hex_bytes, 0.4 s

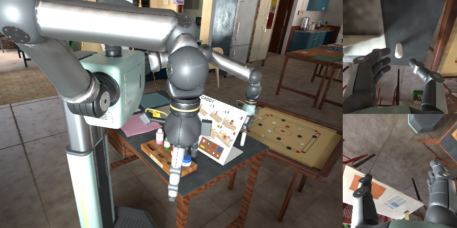R 34 346 413, 0 100 0, 22 0 98, 126, tips 0 -75 145, 23 74 147, 0 74 147, -23 74 147. L 457 637 1151, 1 100 0, 79 0 61, 42, tips 0 31 145, 23 -29 147, 0 -29 146, -23 -29 147. Base. Camera 1565, 2 45 89, 100 -4 0

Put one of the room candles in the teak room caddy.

8008008008008008000008008008008008008008008008008008008008017D99B1800800800AA8800800800800800800800800800800800800800800800
